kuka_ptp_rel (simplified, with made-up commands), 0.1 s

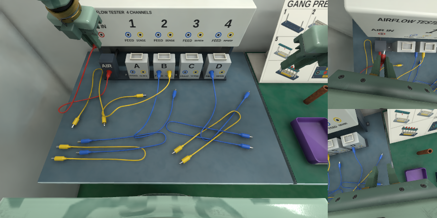R joints 130 74 -117 123 -123 89 -157, 471 -344 212, 35 0 -94, 0 -100 0, 26. L joints 120 43 -113 98 111 -76 65, 583 218 196, 33 -7 -94, -20 -98 0, 12. Torso joints 287. Base. Head 0 59. Camera 155 0 507, 51 0 -86, 0 -100 0

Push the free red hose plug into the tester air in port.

R: PTP_REL {A1 -0.03, A2 -0.02, A3 -0.01, A4 -0.06, A5 0.02, A6 -0.04, A7 -0.02}
L: PTP_REL {A1 -0.65, A2 -1.79, A3 -0.39, A4 -2.69, A5 0.06, A6 -0.03, A7 2.36}
L: GRIP(0.0)
